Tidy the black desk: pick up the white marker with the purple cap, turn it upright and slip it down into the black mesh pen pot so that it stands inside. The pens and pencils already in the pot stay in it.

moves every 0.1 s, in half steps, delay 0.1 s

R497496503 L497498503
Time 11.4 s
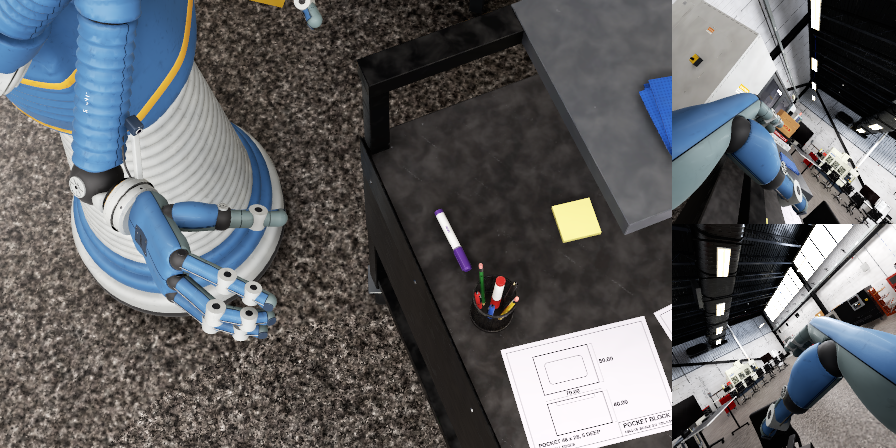C567 R458876395598517488496458409154t526483696i537667699m507668700r478668694e405803496 L488887524570509429430531435154t526517696i537333699m507332700r478331694e435804593

Ri499500500m500497500
Ri496500500m500469498r500484502
Ri493500499m501430477r500434490
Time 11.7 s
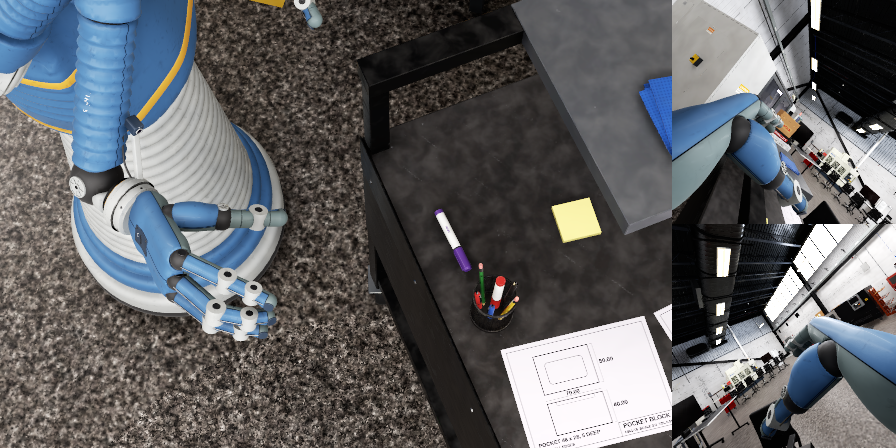C567 R458876395598517488496458409154t526483696i537667699m507667700r478668694e405803496 L488887524570509429430531435154t526517696i537333699m507332700r478331694e435804593

Ri491500499m503414440r502406454
R499496504m503439433r504421417 L499496504
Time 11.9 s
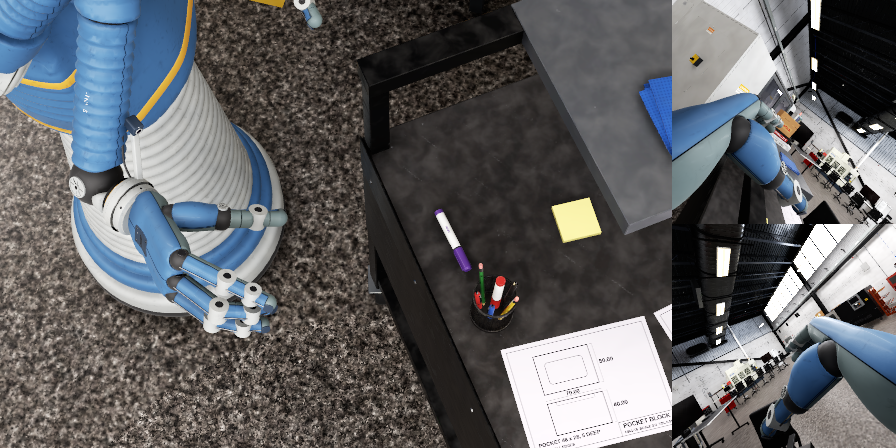C567 R458876394598517488496458409140t526483696i533666698m507631695r478643695e405803496 L488887524570509429430531435154t526517696i537333699m507332700r478331694e435804593

Rm503474452r504464426
Rm501494481
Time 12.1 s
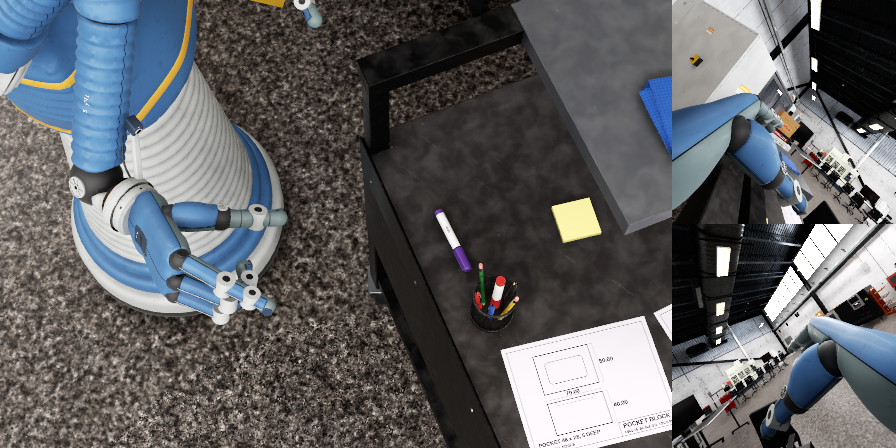C567 R458876394598517488496458409116t526483696i528667698m509582658r479583665e405803496 L488887524570509429430531435154t526517696i537333699m507332700r478331694e435804593

Rm500498490
Rm500500493
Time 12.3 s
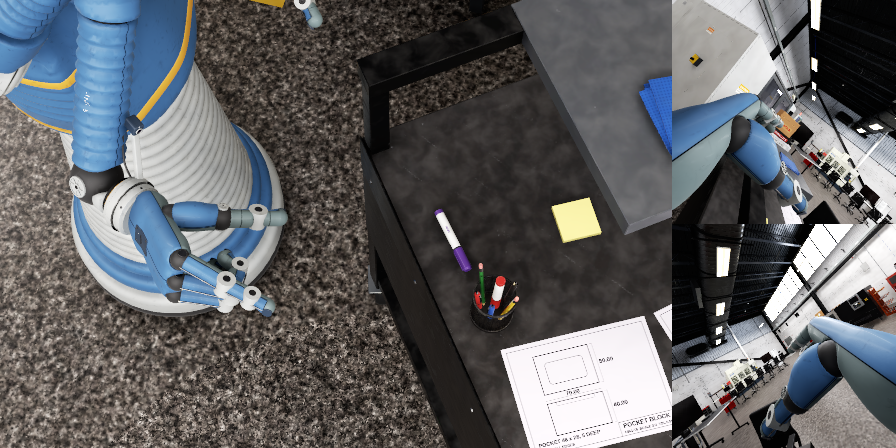C567 R458876395598517488496458409110t526482696i527667697m511570627r482565609e405803496 L488887524570509429430530435154t526517696i537333699m507332700r478331694e435804593

Rt500501500i500496501
R504506509496498501500t500509502i500483502
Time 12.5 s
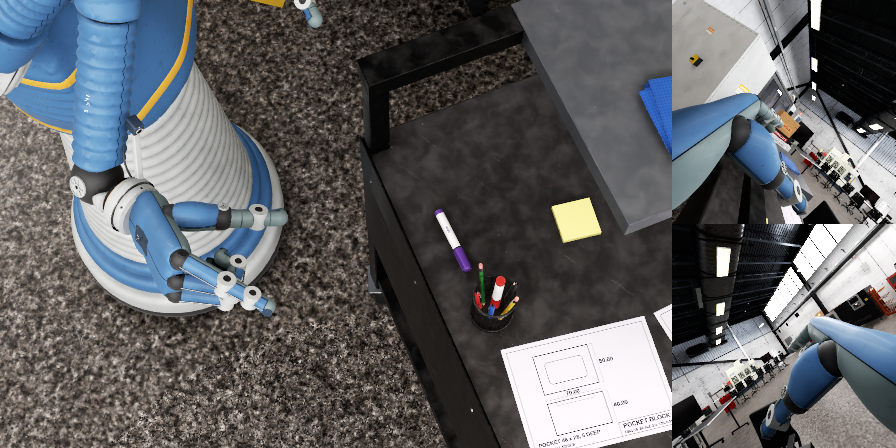C567 R458876395598517488496458409110t526482696i527667697m510570622r482565607e405803496 L488887524570509429430531436154t526517696i537333699m507332700r478331694e435804593

R515520518489494506500t500514502i500482502e527522479
R532542532479490512500t500514502i500485501e533528460
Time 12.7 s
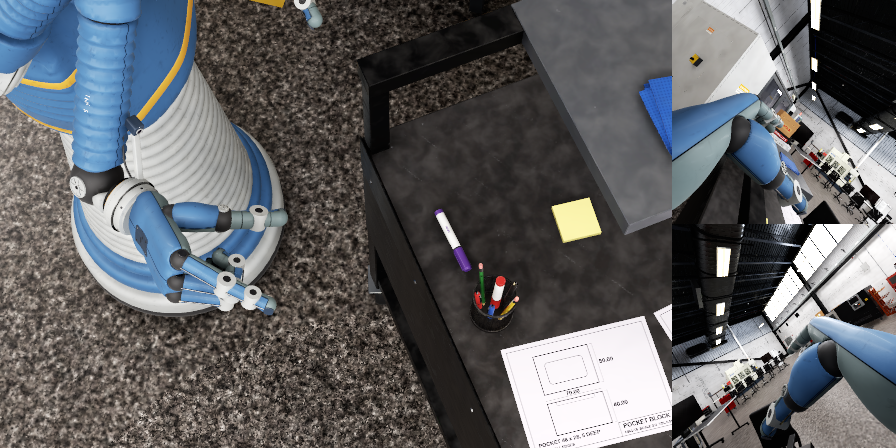C567 R458877395598517488496458409105t526484697i527660699m511570620r482565607e405803496 L488887524570509429430531435154t526517696i537333699m507332700r478331694e435804593

R546558541470488516500i500488500e552546458
R555570549465484519500t500504500i500488500e552550450
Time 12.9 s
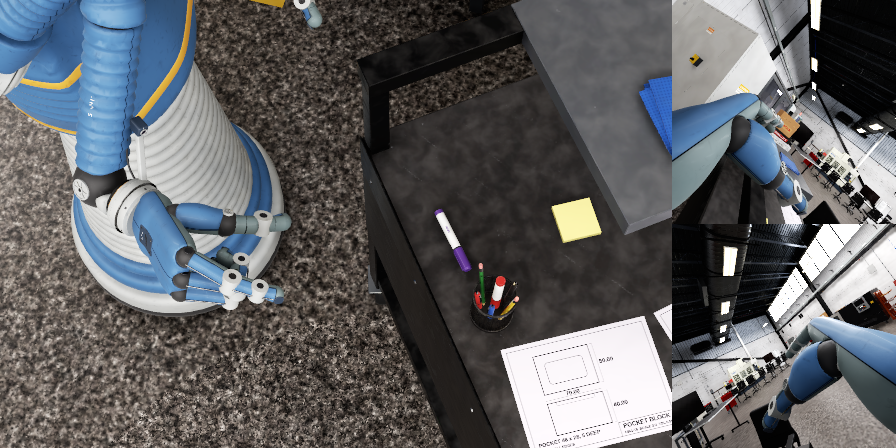C567 R460880397597520489500453412089t526494698i527648700m511570620r482565607e408805494 L488887524570509429430531435154t526517696i537333699m507332700r478331694e435804593

R556574553463484520500i500489500e558558460 L497498503
R557574556463482520500t500502498i500488500e554558469
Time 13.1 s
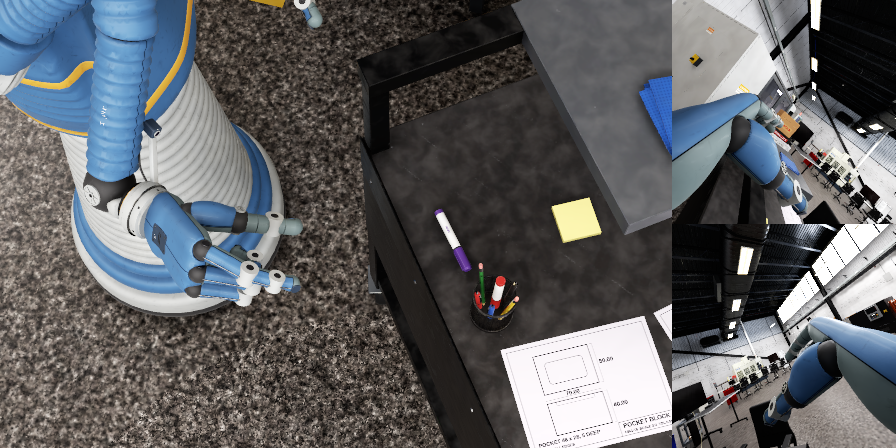C567 R465886400597524490505444417079t527500700i527640700m511570620r482565607e412809491 L488887524570509429430531435154t526517696i537333699m507332700r478331694e435804593

R555574557462484522500t500508499i500488500e547552473
R555574557464484523500t500510500i500488496e543550483
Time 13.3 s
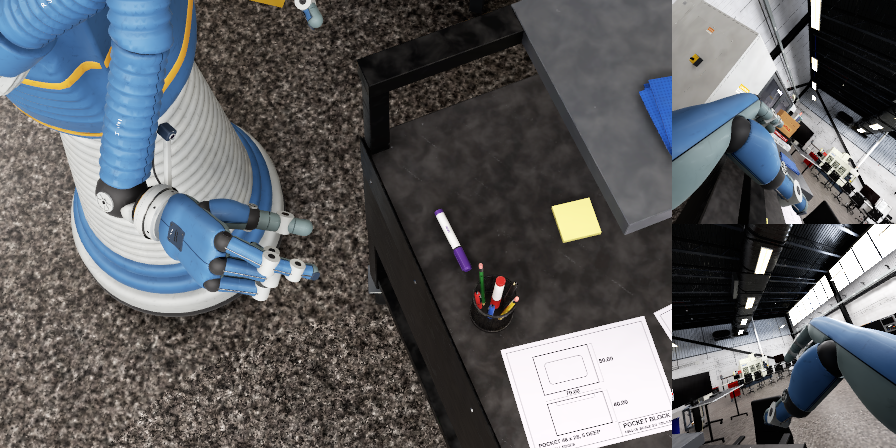C567 R469891404596528491511438422078t527499698i527635700m511570620r482565607e416813488 L489887524570509429430530435154t526517696i537333699m507332700r478331694e435804593

R555574559464484525500t500511500i502488488e533538483
R555576559464484525500t500512500i503488479e524532483
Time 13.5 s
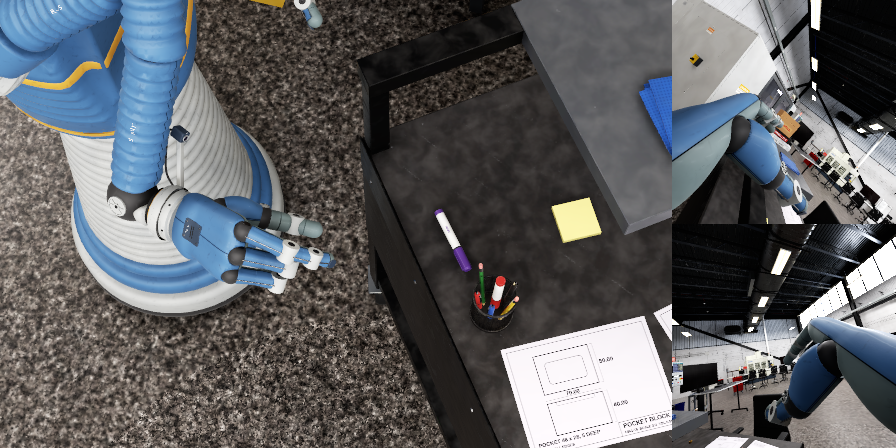C567 R475900409593535492520429433065t527506698i527624699m511570620r482565607e420817487 L488887524570509429430530435154t526517696i537333699m507332700r478331694e434804593

R555576559465484527500t500511500i503490484e519524488
R556576560465486527500t500511500i501497491e514520491
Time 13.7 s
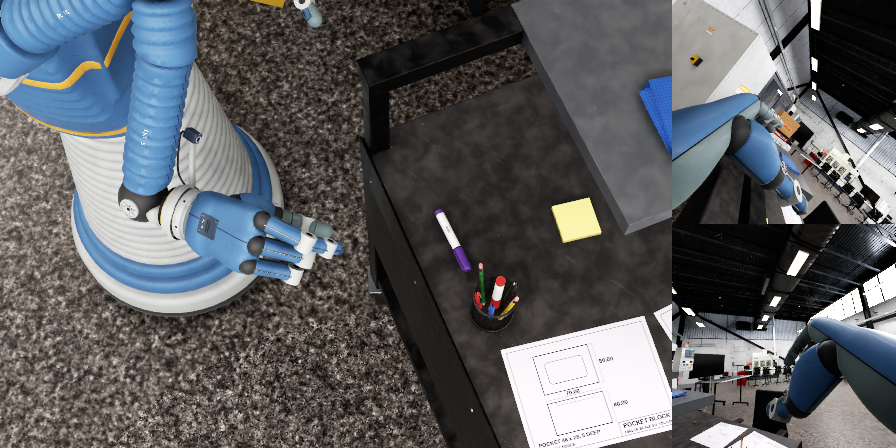C567 R480907414591541491528424442054t527513698i529615687m511570620r482565607e422820487 L488887524570509429430530435154t526517696i537333699m507332700r478331694e434804593

R556576562467486530500t500511497i501497498e510514494
R558578562467486530500t501512492e510512500
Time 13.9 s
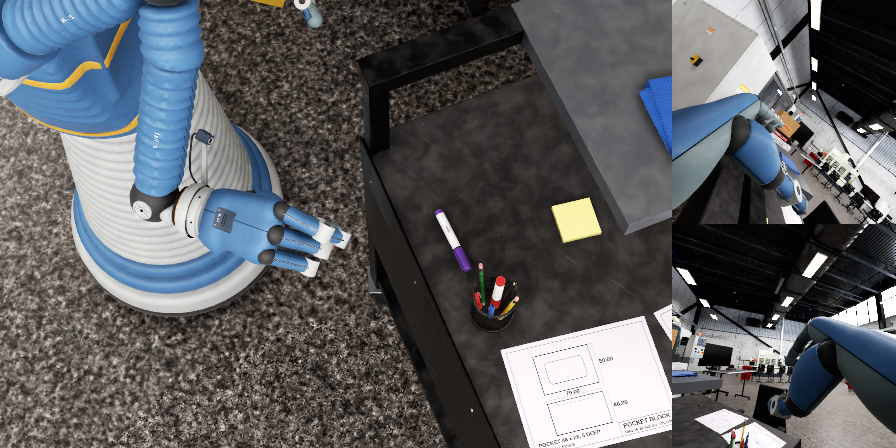C567 R484914419588546490536421451045t527520698i530611679m511570620r482565607e424822486 L488887524570509429430531435154t526517696i537333699m507332700r478331694e434804593

R558578564467486530500t502513486e509510504
R558578564466486531500t502512481i500499500e507508504
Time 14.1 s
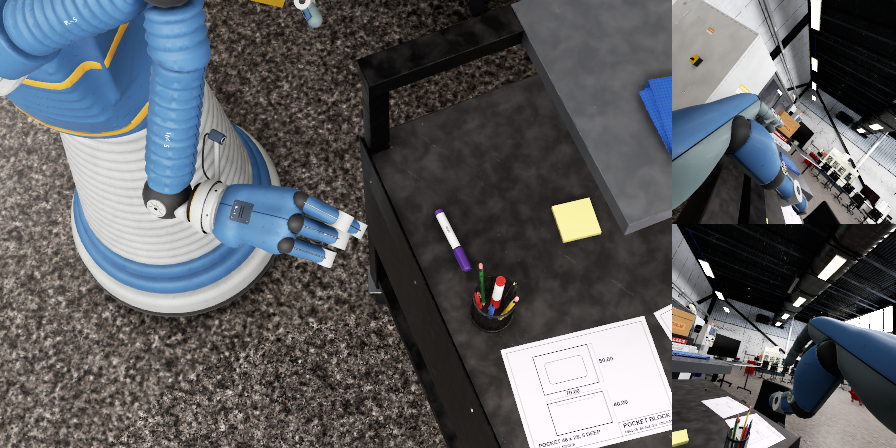C567 R489922424584552488545419461036t527528695i531609678m511570620r482565607e424822486 L488887524570509429430531435154t526517696i537333699m507332700r478331694e434804593

R558580564466486531500t501509489e507506508
R558580564468488534500t499502503i500495499m500500497r500500497e500500500
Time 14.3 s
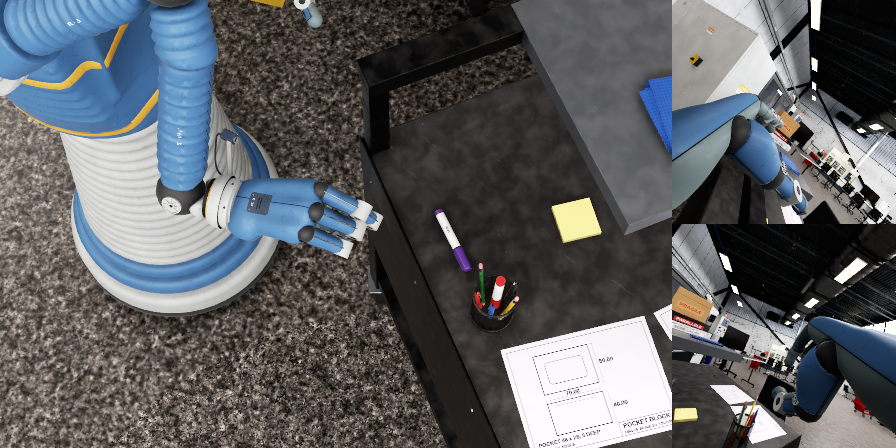C567 R494929429580558486553420471026t529537684i531609678m511570620r482565607e425823487 L488887524570509429430530435154t526517696i537333699m507332700r478331694e434804593

R558582564470488534500t500495504i500499500m501500500r500500499e499500496
R558582564470488534500t501500495m500500501e499500494
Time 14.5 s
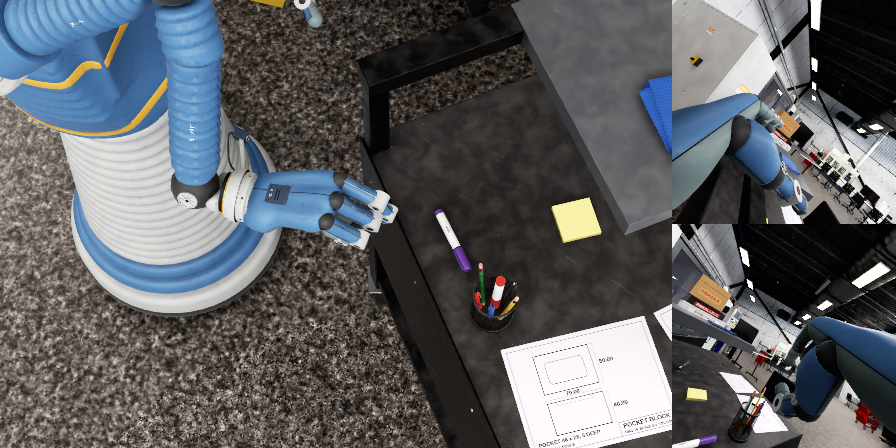C567 R499937434575564482561423481023t529540681i531608678m511570619r482565606e426824488 L488887524570509429430531435154t526517696i537333699m507332700r478331694e434804593

R558582564472486535500t501503492e506508501
R558584564472486535500t500504494i500501500e509512504
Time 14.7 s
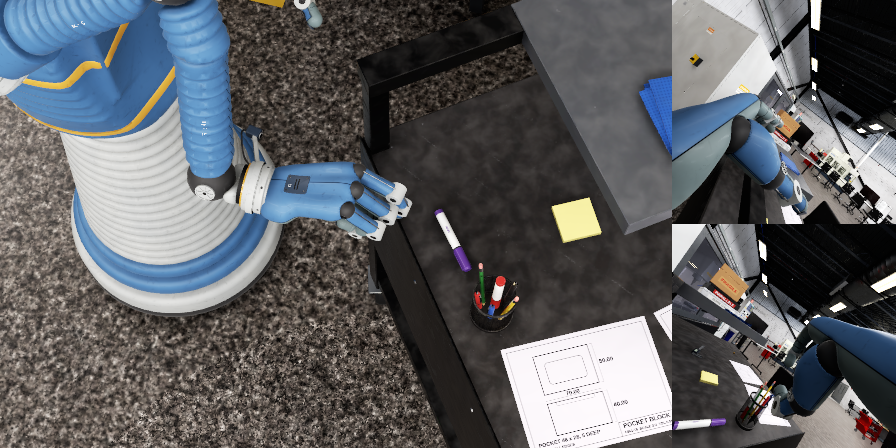C567 R504945438569569478569428490025t529537682i531607678m511570619r482565606e425824487 L488887524570509429430531435154t526517696i537333699m507332700r478331694e434804593

R558586564473486537500t500503499i500496499m500500498r500500499e512514503
R556588562473488537500t500501499i500501500m500500499r500500501e514520501
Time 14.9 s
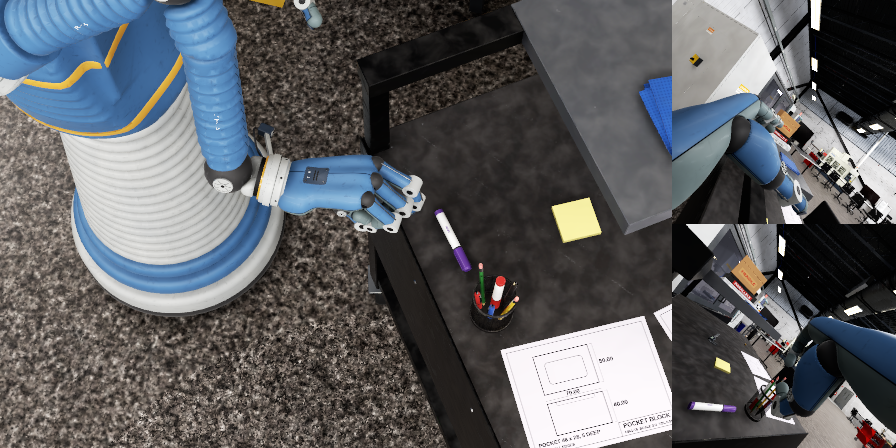C567 R509953443563574474576435498023t530540677i531608678m511570620r482565606e426824488 L488887524570509429430531435154t526517696i537333699m507332700r478331694e434804593

R556588562475486538500m500500501e518524500
R555590559477486538500m500500501e522532495
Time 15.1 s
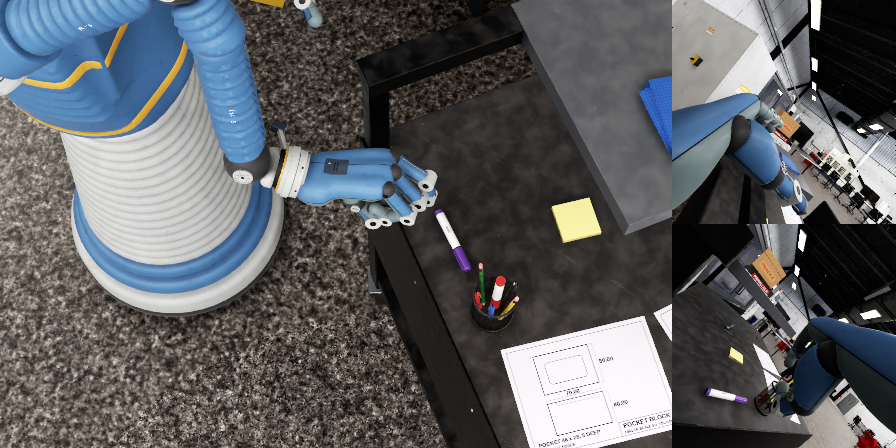C567 R514961448555578470583444506020t530542676i531606678m511570619r482565606e427826489 L488887524570509429430530435154t526517696i537333699m507332700r478331694e434804593

R553592559477484538500e526538495
R551592554479484538500e530546492
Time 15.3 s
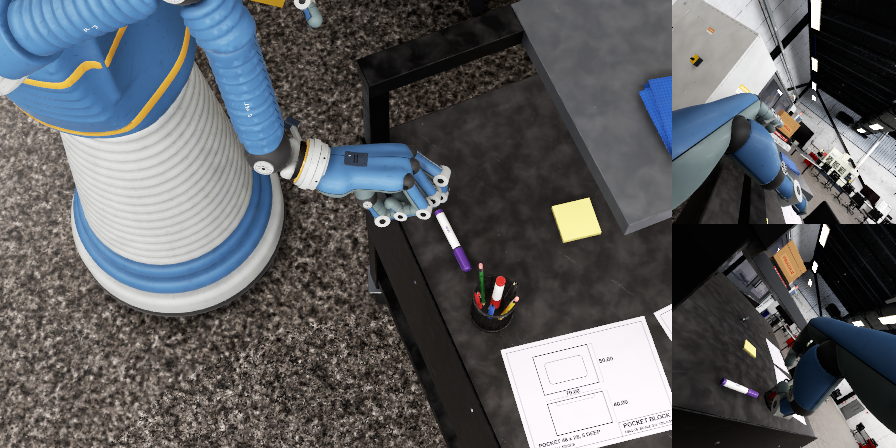C567 R517967452549581467587452511022t529541676i531608678m511570620r482564607e429828490 L488887525570509429430530435154t526517696i537333699m507332700r478331694e434804593

R548596550481484539500e536556502
R544588542484484535500e534558493
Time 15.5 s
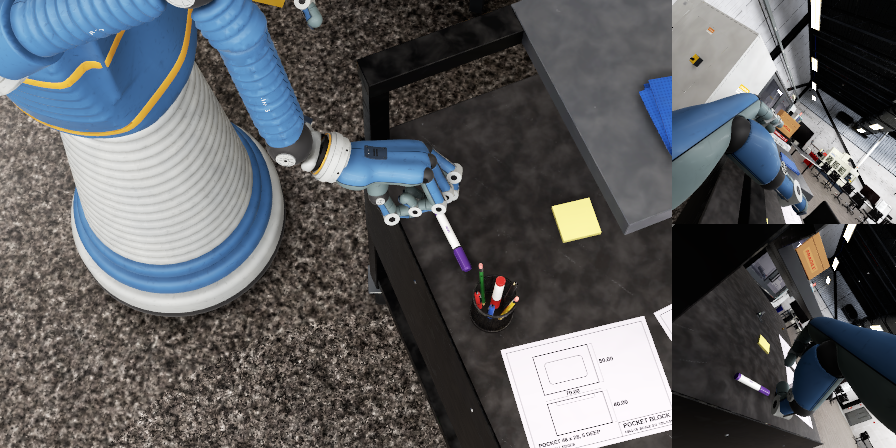C567 R522978457539584462592466520022t530541676i531608678m511570620r482565607e431831490 L488887524570509429430530435154t526517696i537333699m507332700r478331694e434804593

R533582534487484532500e534560495
R522566523490486525500e529556496
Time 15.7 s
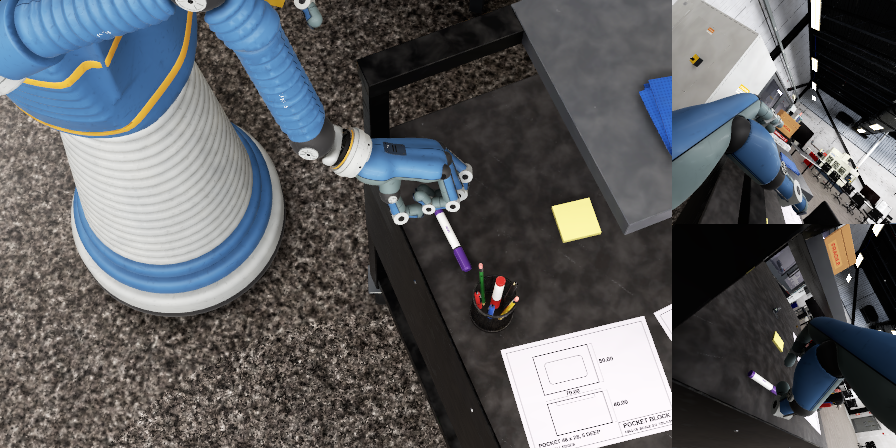C567 R526987460530586459594479525022t530541676i531608678m511570620r482565607e434835491 L488887524570509429430530435154t526517696i537333699m507332700r478331694e434804593

R513550513492488517500e525548497
R505530505496492509500
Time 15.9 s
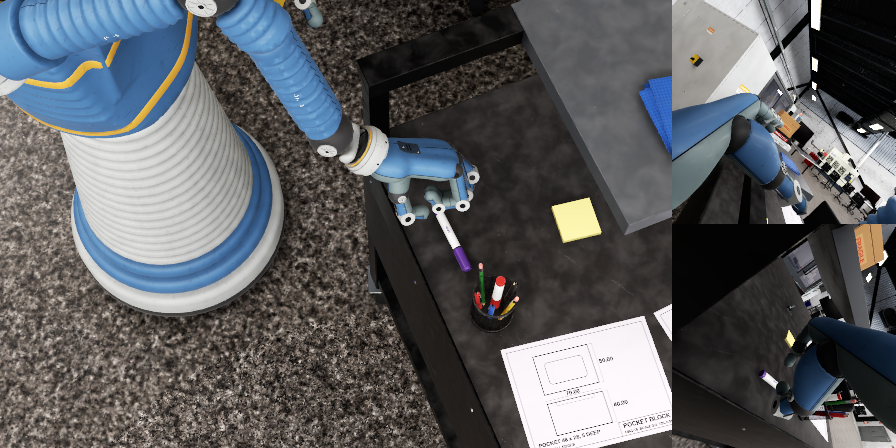C567 R528993462524587457595489530022t530541676i531608678m511570620r482565607e436839492 L489887525570509429430530435154t526517696i537333699m507332700r478331694e434804593

R502514502
hold
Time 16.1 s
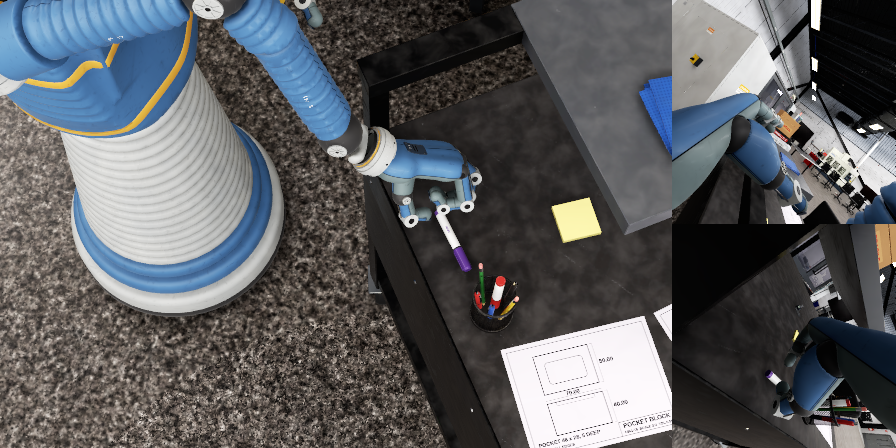C567 R529997463522587456594493532022t530541676i531608678m511570620r482565607e437842493 L489887525570509429430530435154t526517696i537333699m507332700r478331694e434804593

hold
hold
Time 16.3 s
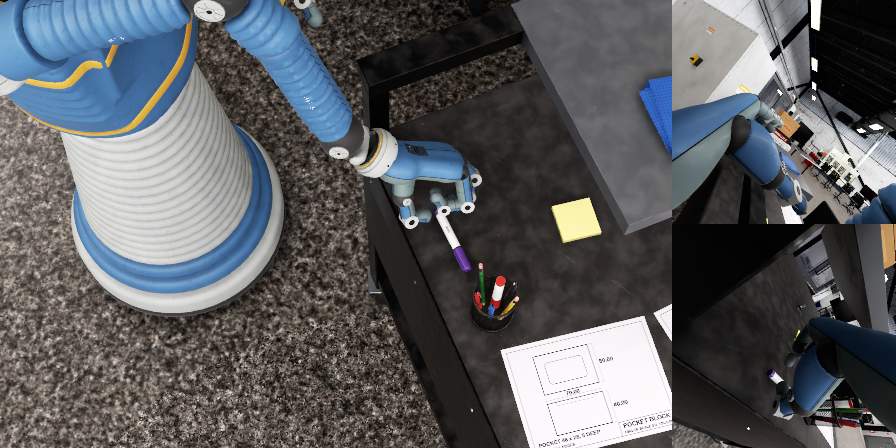C567 R529998463522587456594494533022t530541676i531608678m511570620r482565607e438843492 L488887525570509429430530435154t526517696i537333699m507332700r478331694e434804593

R498496502500500500500
Rt500502500
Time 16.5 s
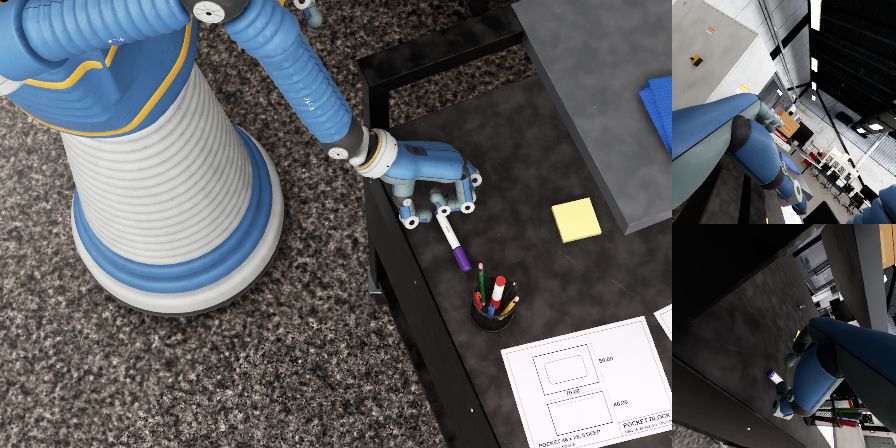C567 R529998463522587456594493533022t530541676i531608678m511570620r482565607e438843492 L488887525570509429430531435154t526517696i537333699m507332700r478331694e434804593

R498498502t500506500i500496500
R500502502
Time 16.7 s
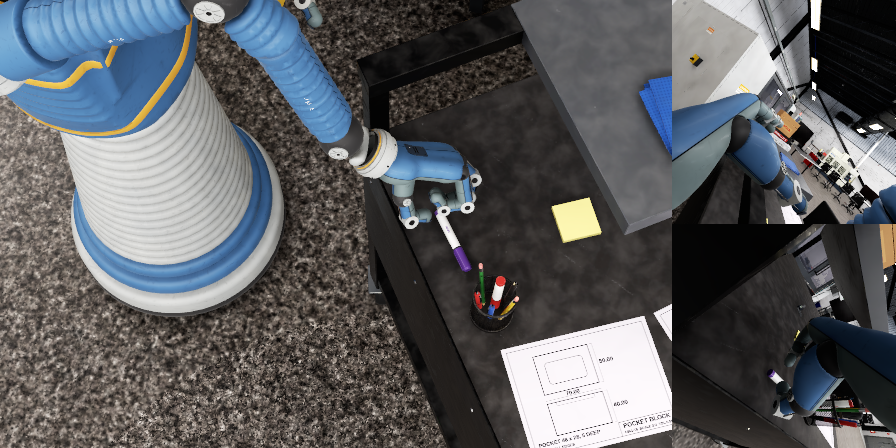C567 R529998463522587456594493533021t530542676i531608678m511570620r482565607e438843492 L488887525570509429430530435154t526517696i537333699m507332700r478331694e434804593

R502508502i500495500
R502512502t500499500i500499500r500500499
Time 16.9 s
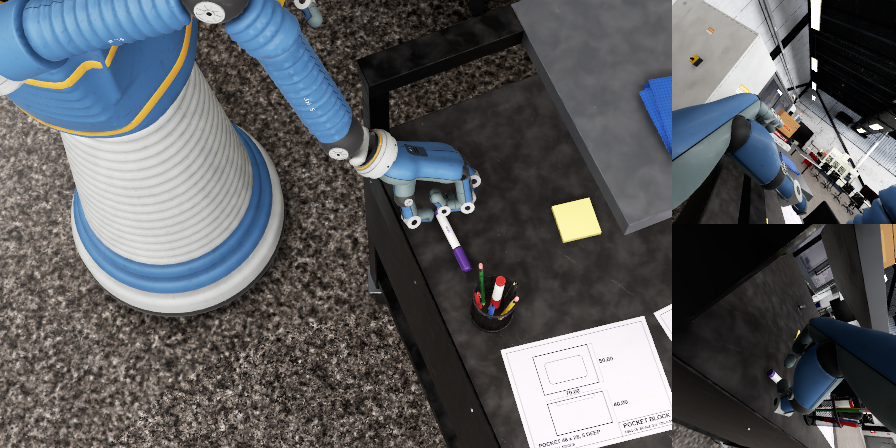C567 R529998463522587456594493533015t530547676i531605678m511570620r482565607e438843492 L488887525570509429430530435154t526517696i537333699m507332700r478331694e434804593

R502512502t501504498i501495498m500500496r500500496
R500512502t500498500i500499500m499500500r499500500
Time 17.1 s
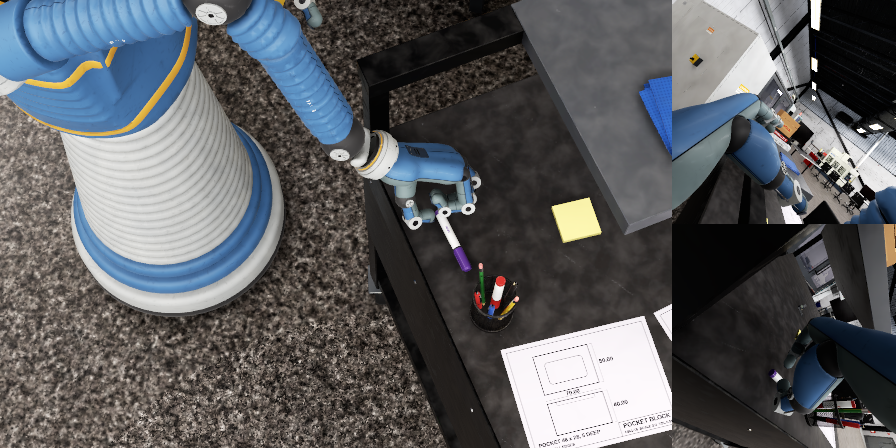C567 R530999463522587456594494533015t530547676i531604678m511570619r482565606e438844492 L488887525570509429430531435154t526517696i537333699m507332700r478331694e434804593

R498510502t500503499i501494499m500500498r500500498
R498510502t499498501i499502501m500500502r500500502
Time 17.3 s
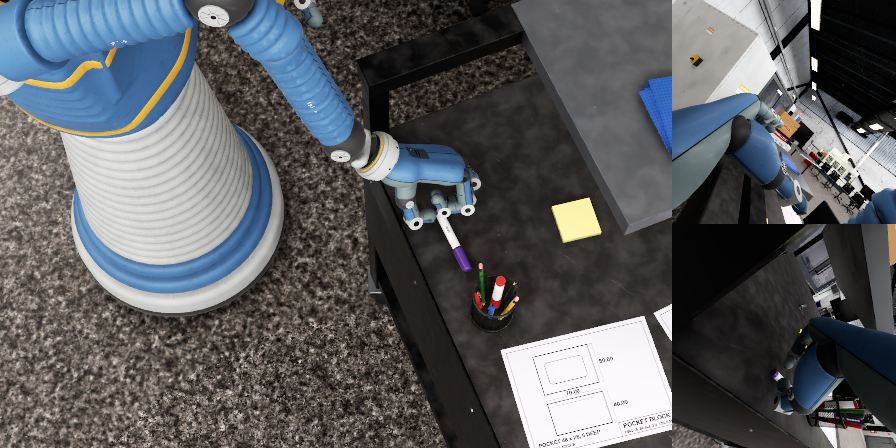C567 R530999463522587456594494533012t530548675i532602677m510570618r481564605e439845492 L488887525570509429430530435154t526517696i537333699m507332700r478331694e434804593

R498510502t500503500i500498500m500500499r500500499
R498512502t500500501i500502501m500500502r500500502
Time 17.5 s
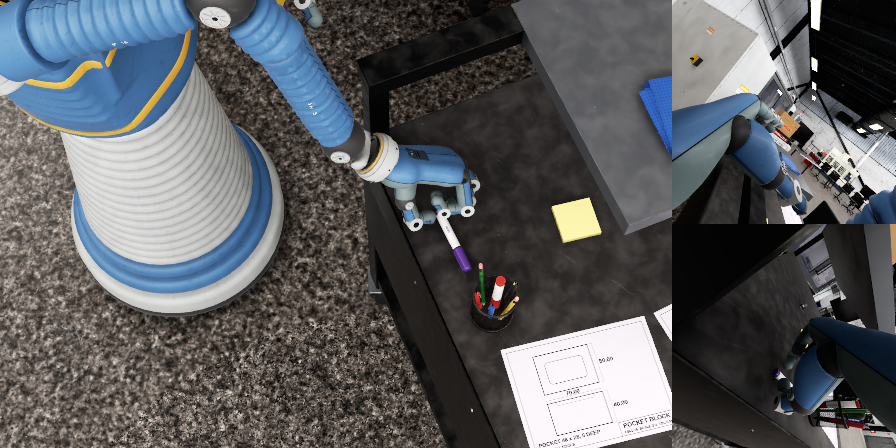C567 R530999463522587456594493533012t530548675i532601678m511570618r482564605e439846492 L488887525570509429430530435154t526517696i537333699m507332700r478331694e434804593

R498512502
R498512502
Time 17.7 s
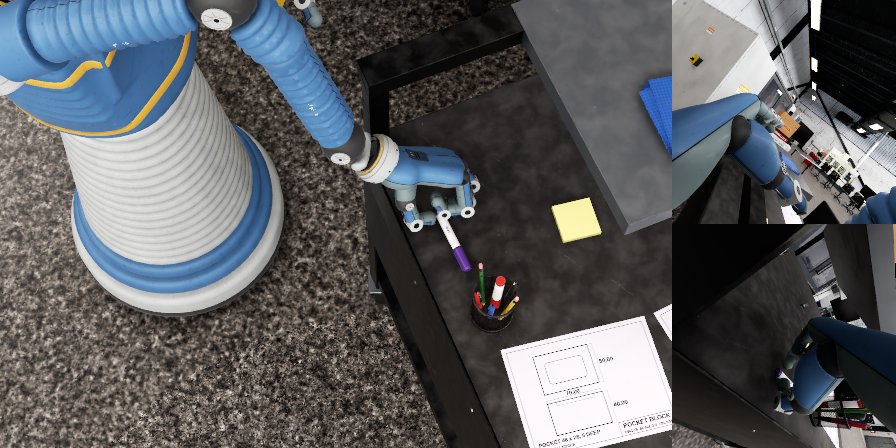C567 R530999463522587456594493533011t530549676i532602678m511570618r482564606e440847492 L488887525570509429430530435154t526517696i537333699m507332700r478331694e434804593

R498510502
R498510502
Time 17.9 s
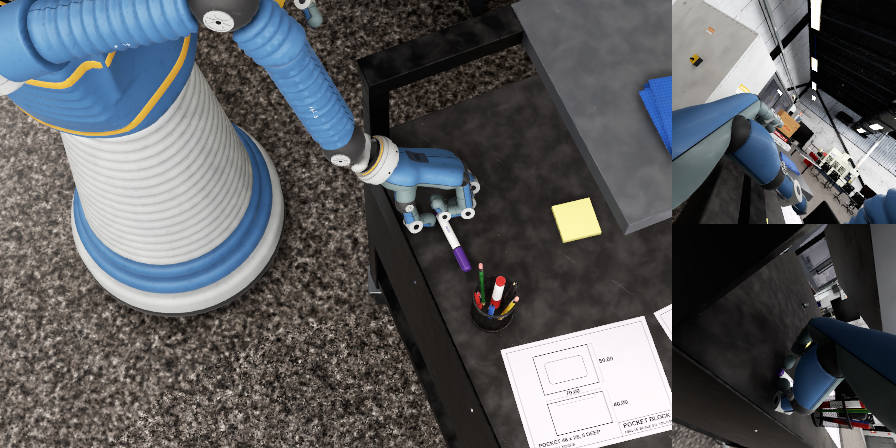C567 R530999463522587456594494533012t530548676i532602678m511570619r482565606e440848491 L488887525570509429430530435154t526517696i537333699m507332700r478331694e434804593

R497510503
R498496502t500499501
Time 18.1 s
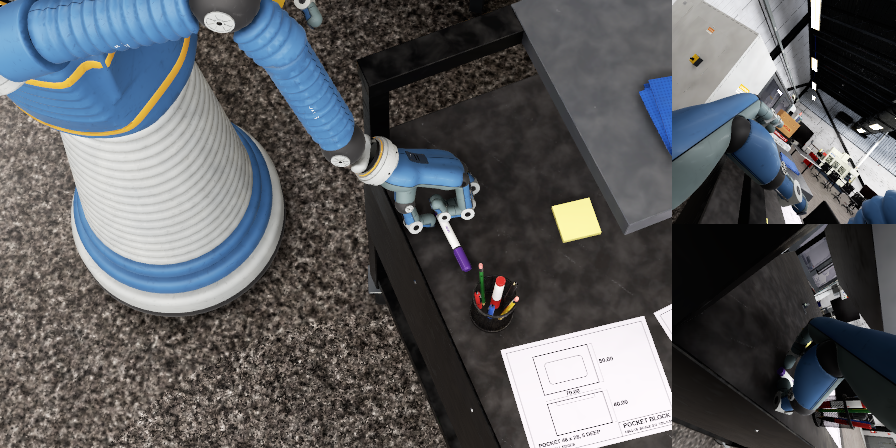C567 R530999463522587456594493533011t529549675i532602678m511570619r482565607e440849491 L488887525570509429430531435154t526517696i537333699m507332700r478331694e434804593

hold
hold
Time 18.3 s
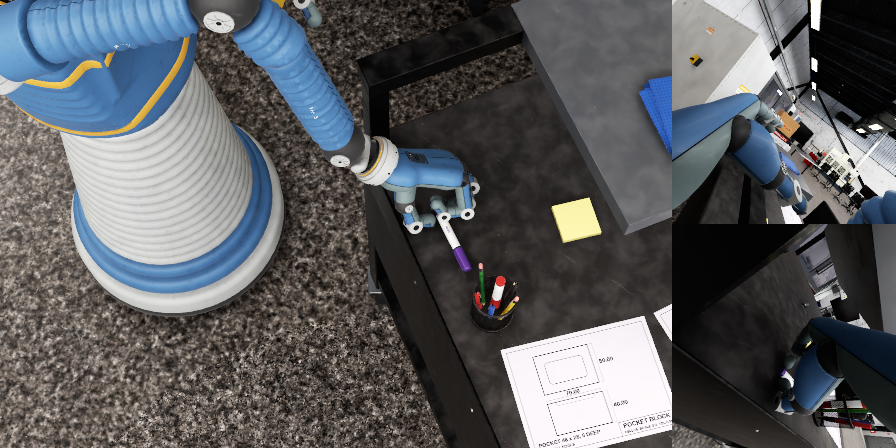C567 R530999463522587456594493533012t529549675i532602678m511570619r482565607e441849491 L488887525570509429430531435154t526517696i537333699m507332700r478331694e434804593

hold
Rt501499501
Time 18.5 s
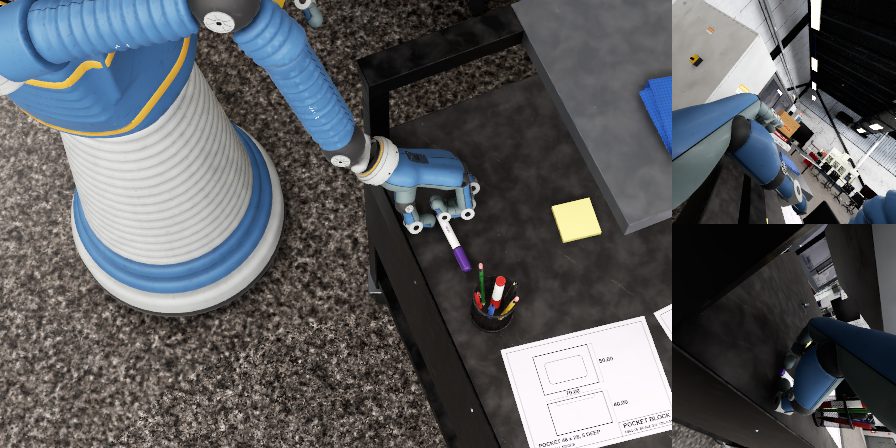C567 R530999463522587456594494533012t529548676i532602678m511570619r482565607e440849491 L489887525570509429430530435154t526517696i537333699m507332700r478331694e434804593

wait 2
R499500504
R499502504
hold
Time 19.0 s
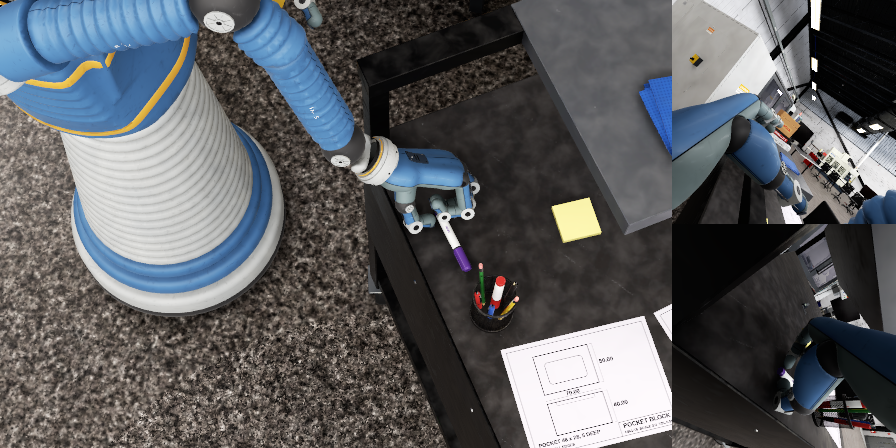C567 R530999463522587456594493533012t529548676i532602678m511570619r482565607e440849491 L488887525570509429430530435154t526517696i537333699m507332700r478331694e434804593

R498504502t501499501
hold
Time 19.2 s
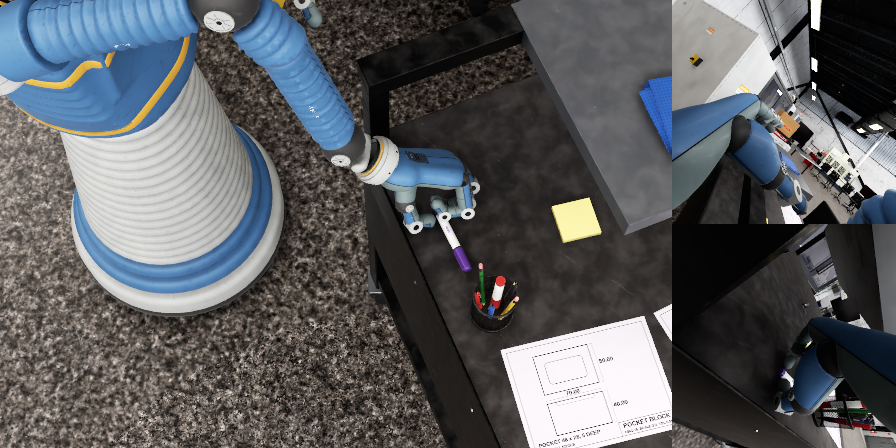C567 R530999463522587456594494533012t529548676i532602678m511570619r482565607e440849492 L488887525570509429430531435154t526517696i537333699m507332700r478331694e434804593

hold
R498502502t501504501i500495500
hold
Rt501504500i500495500
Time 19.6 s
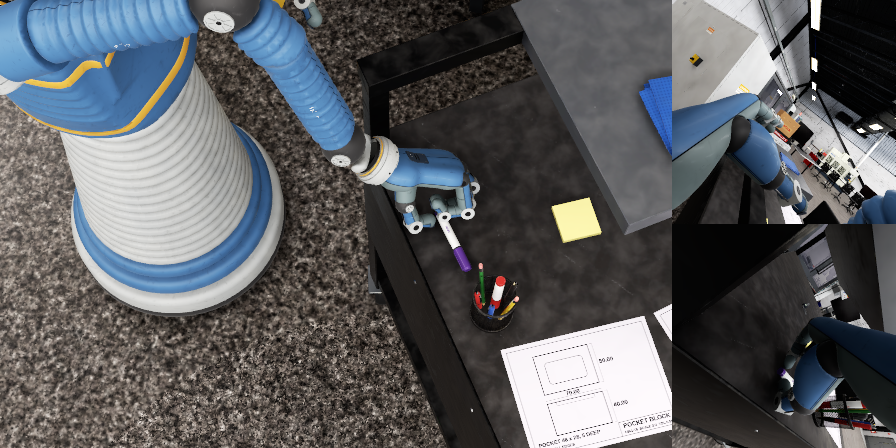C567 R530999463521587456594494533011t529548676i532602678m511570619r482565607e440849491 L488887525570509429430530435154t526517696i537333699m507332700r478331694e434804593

Rt501503500i501495500
Ri501495500
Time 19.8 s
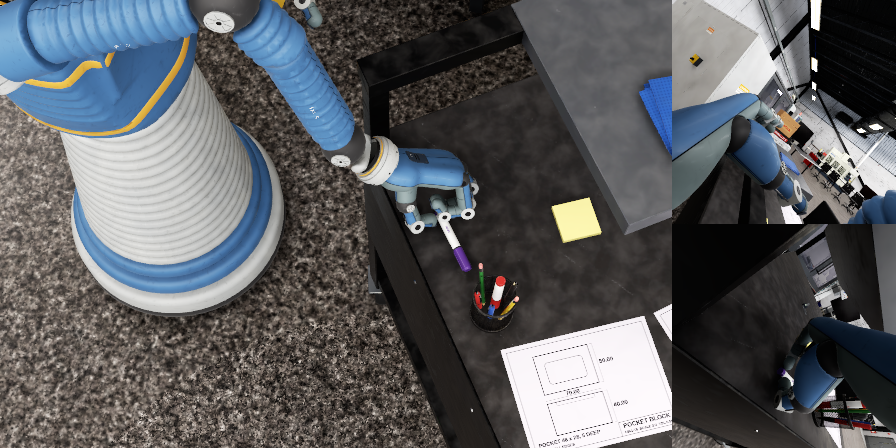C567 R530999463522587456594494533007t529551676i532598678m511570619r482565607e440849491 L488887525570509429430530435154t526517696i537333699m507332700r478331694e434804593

Rt501502500
Rt500503500i500495500
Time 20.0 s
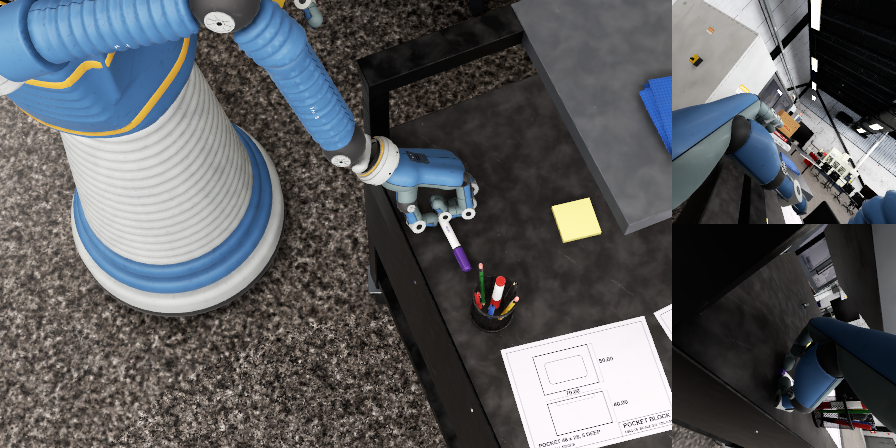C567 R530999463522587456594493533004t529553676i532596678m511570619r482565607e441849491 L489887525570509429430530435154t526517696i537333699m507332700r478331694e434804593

Rt500503500
Rt500504500i500496500
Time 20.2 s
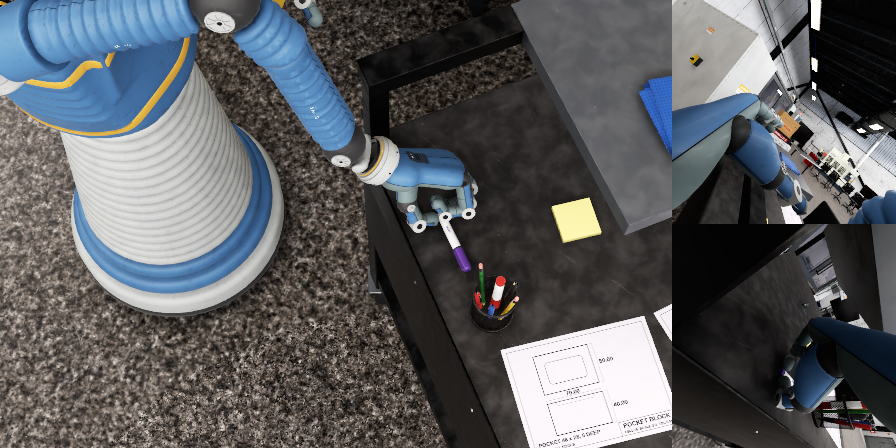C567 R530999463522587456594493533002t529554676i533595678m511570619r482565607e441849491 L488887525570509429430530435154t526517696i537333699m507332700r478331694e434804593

Rt500500499i500499499
Rt501505497i501493497m500500497r500500497
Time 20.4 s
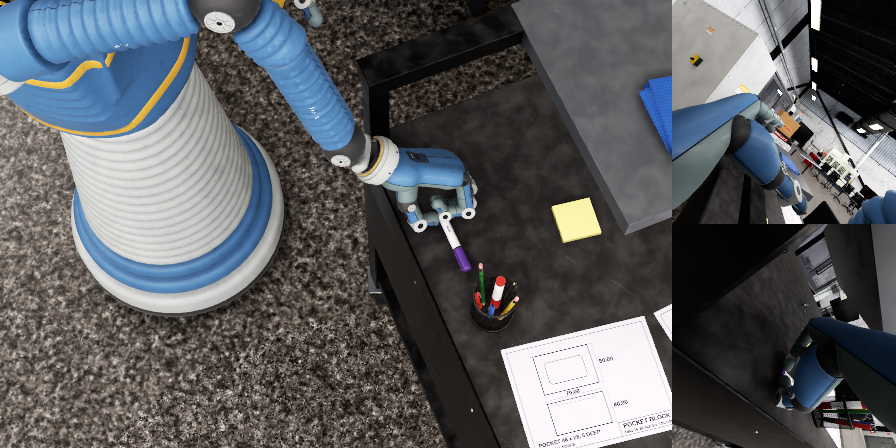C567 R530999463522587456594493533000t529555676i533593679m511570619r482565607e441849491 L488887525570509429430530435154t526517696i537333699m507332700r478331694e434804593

Rt501510495i502488494m500499495r500500495
R496502501t502513495i503487494m500499495
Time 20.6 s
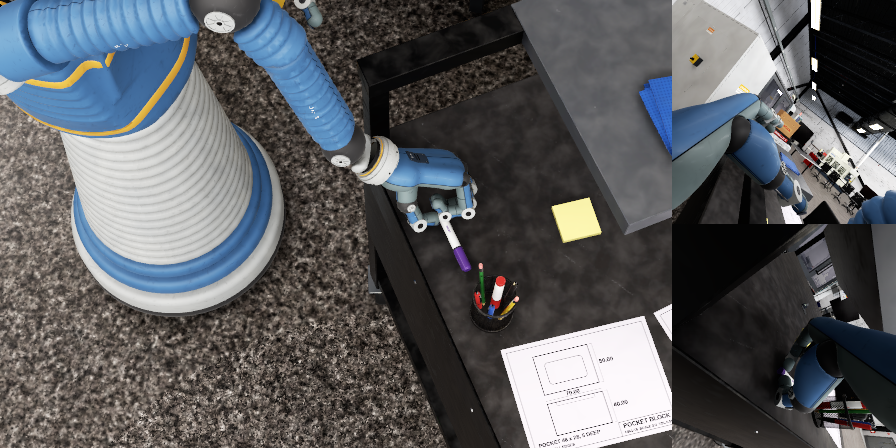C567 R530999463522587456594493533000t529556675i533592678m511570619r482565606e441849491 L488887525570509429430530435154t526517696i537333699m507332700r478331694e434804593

Rt502514495i502487494m500500495r500500495
Rm500500495r500500495
